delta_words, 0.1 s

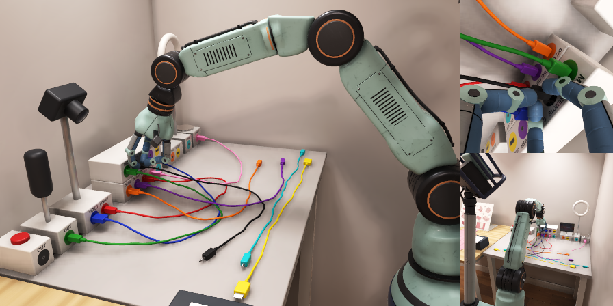R -218 362 919, -36 93 12, -88 -38 29, 13, tips 0 -8 133, 15 7 146, -17 8 146. Base. Camera 446, -1 35 94, 100 2 0

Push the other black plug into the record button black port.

R right 3 up 4 open 1t500500500i500501500m501501501 B500500500
